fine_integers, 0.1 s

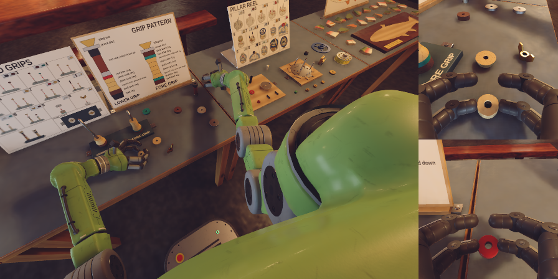R 755 -436 847, 87 1 -50, 2 -100 0, 11, tips 18 -18 128, 18 8 127, -18 19 130, -18 -19 130. L 529 17 821, 23 -83 -51, -96 -27 0, 22, tips 18 18 131, 18 -20 131, -18 -21 131, -18 21 131. Base. Camera 93 -37 1454, 46 -27 -85, -51 -86 0
75532,-43566,84710,-27110,-242,-15712,1053,1843,-1803,12791,1842,850,12654,-1842,1853,13041,-1842,-1933,13029,52876,1681,82119,18322,-13928,10456,2228,1842,1825,13080,1842,-2003,13067,-1842,-2065,13057,-1842,2068,13107,0,0,0

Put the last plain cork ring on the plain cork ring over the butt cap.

75525,-43570,84715,-27117,-215,-15703,1026,1843,-1835,12815,1842,827,12642,-1842,933,12673,-1842,-958,12639,52790,1725,82029,18331,-13930,10454,1586,1842,1698,13083,1842,-1709,13069,-1842,-1796,13067,-1842,1703,13068,-17,-1,0
